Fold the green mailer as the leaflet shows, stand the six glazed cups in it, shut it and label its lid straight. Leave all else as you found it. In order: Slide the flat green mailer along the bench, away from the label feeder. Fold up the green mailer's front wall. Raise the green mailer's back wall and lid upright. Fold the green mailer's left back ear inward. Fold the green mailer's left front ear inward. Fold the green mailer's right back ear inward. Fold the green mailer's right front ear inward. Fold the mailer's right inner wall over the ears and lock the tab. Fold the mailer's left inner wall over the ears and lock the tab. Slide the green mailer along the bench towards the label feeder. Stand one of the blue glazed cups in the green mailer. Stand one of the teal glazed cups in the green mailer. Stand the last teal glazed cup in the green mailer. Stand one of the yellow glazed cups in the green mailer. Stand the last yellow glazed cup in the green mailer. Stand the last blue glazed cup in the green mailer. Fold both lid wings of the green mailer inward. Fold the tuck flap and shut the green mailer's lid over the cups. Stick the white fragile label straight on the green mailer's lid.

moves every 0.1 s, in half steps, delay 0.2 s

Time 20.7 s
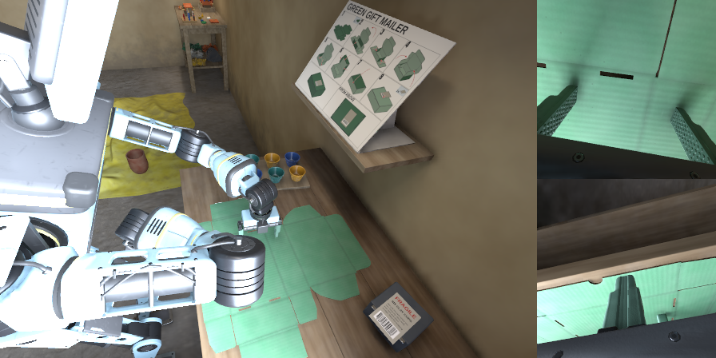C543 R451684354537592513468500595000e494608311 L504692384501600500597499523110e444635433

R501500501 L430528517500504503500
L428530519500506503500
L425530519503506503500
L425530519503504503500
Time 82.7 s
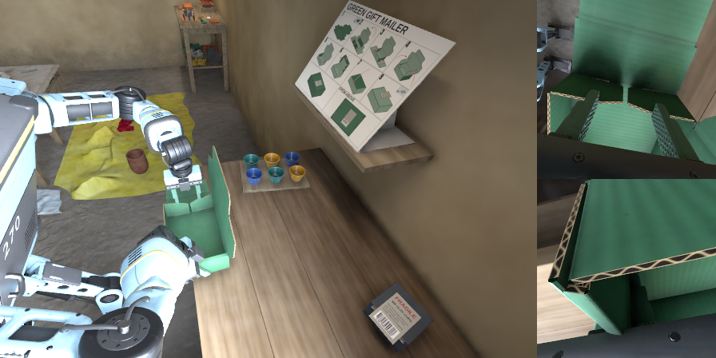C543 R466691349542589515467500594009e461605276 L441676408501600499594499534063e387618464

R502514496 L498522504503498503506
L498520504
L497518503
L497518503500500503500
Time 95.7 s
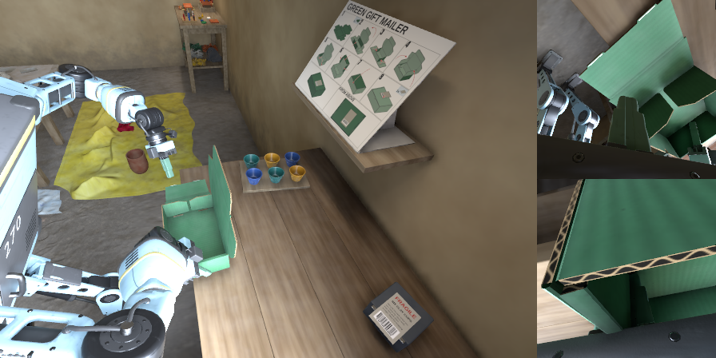C543 R467691349547587516467501594009e461606276 L419675434529587460576454454000e333609483

L481544539503532479500
L481546539503534479500
L481544536503532479500
L489528523502520485500
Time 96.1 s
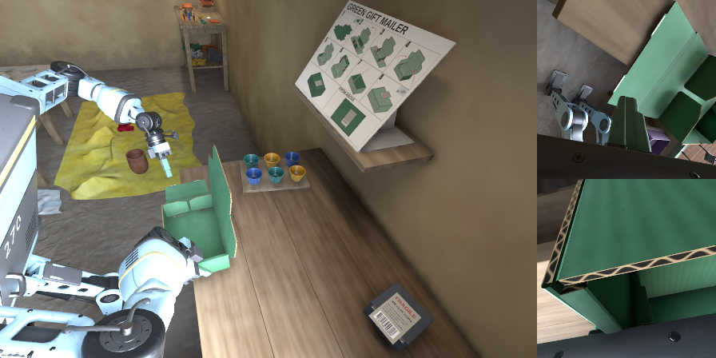C543 R467691349547587516467501594009e461606276 L414683443532583455556445438000e327608482

hold
L503502500
hold
L503502500
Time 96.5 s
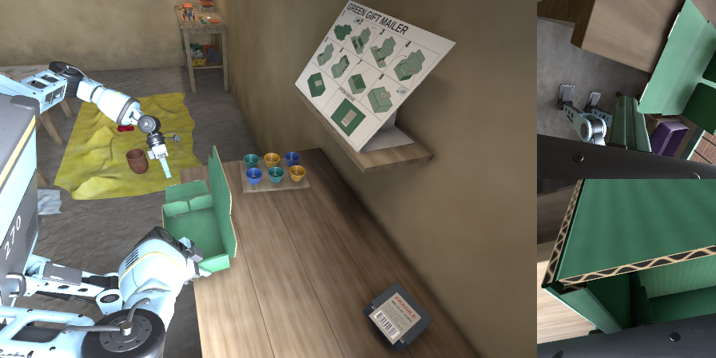C543 R467691349547587516467501594009e461606276 L411689448533580451539441430000e325608482

hold
L503516492
L507542475
L511556461500500503500
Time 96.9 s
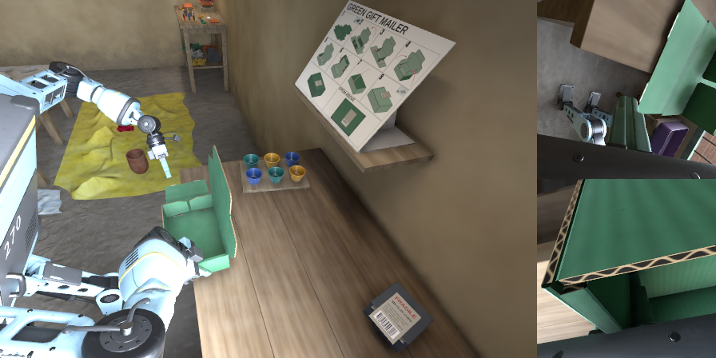C543 R467691349547587516467501594009e461606276 L411689448533580451539441430000e325608482

L517550453e536530498
L515518460e524512500
L511476479
L506448492
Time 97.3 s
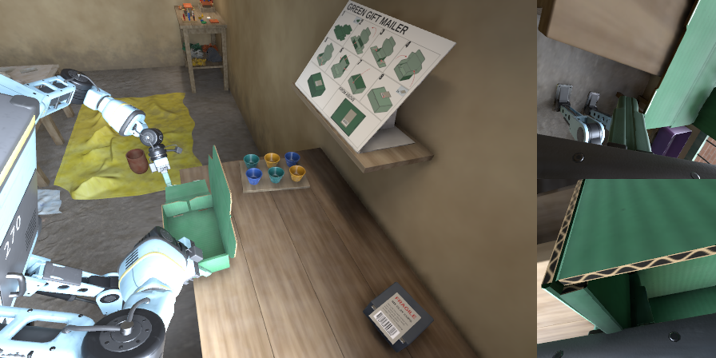C543 R467691349547587516467501594009e461606276 L413698440532581451540441430000e331614482

L509436489
L514434482
L518432478
L525434474503502497500
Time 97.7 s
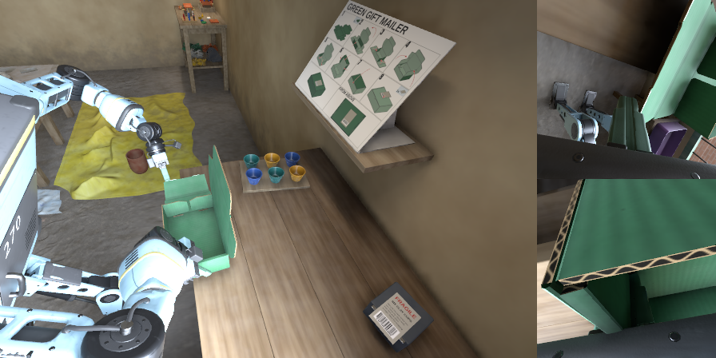C543 R467691349547587516467501594009e461606276 L414688436533581451540441430000e330611482

L533440471507502496500
L540444467512504495500
L544450466515504492500
L547456466519504491500
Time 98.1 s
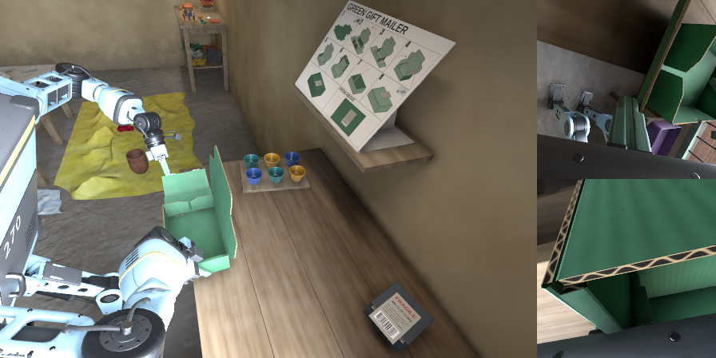C543 R467691349547587515468501595009e461606276 L419676431533582453539443428000e331609483

L549466467525504491500
L550472466529506493500e577508493
L550478466530506495500e588504488
L550486466533504495500e593510481
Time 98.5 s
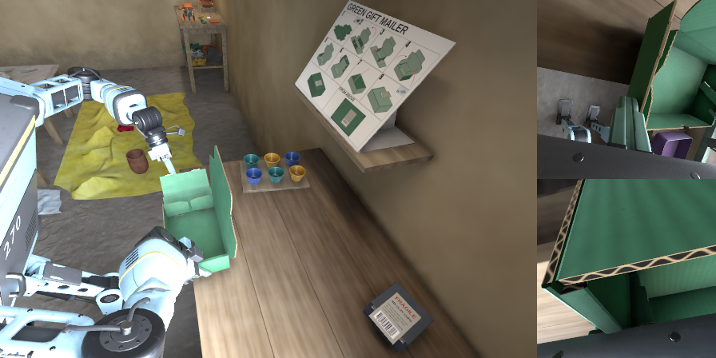C543 R467691349547587515468501595009e461606276 L429666423537586466532454417000e342611482

L549498462536504495500e599516473
L546504461536502495512
L543510464536496495500
L537516469534492493536
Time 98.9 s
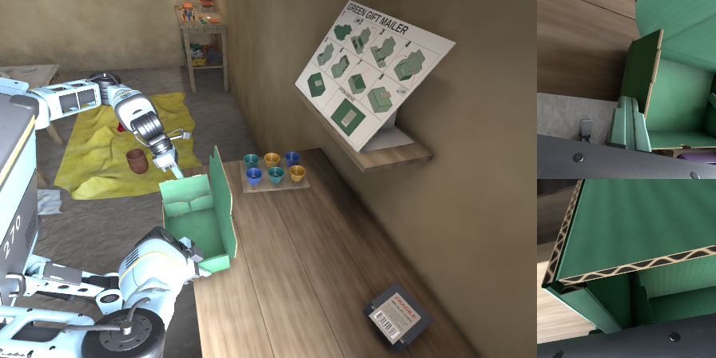C543 R467691349547587515468501595009e461606276 L438663416539591484528472408000e362613478

L531522475530490492500
R501522501500498494500 L525530483523492490536
L518542490515494489500
R501520501500496494513 L510548493507496493500
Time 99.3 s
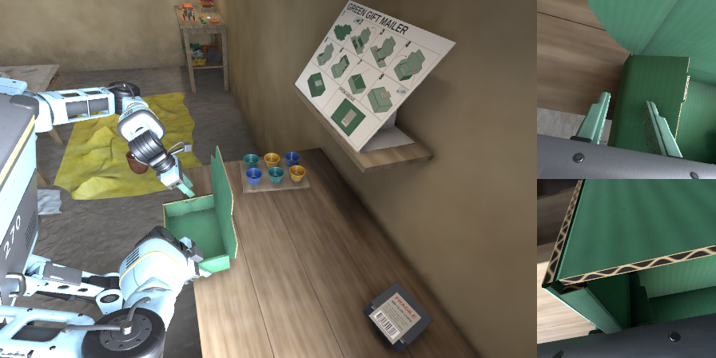C543 R467691349546587514469501595009e461606276 L446666409545589512532496405046e380616469

R501516501 L507546496503498497500
R501514501 L504544496501500499492
L503542495
L502544496500500503489
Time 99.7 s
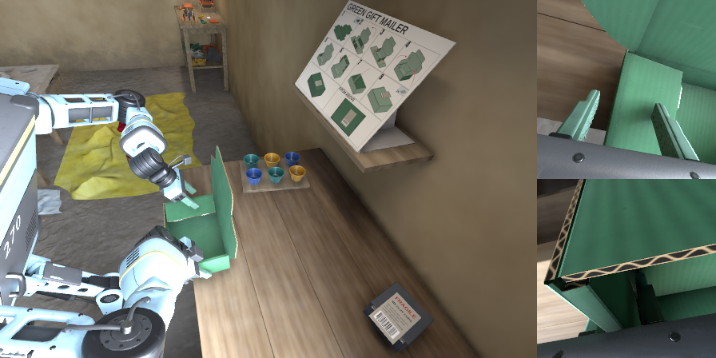C543 R467691349546587515468501595022e461606276 L448675407549586517534500406062e384622465

L500544497500500503500
L500542503500500500483
L497540508
L495534510500500503482
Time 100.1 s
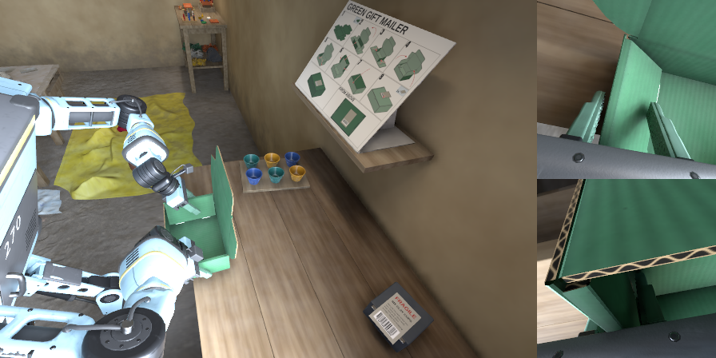C543 R467690349547587515467501594022e461606276 L449683406549586517534500406043e384626463

L495524512
L495516510500500503490
L495516512503500503490
L495516512504500504490
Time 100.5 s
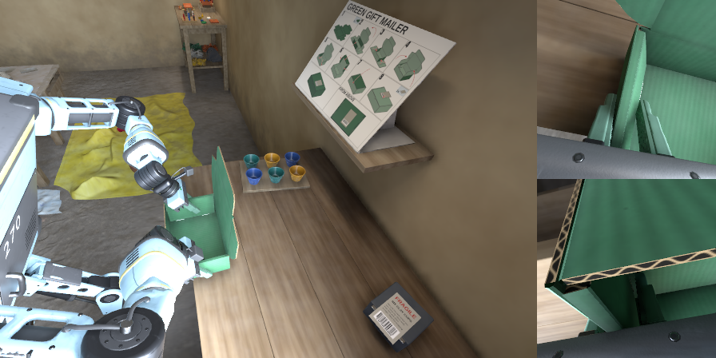C543 R468690349547587515467501594022e461606276 L448686408549585516534499406024e382628464

L495516512504500504490
L495516510505498506490
L497516508505498506490
L495518507505498506496
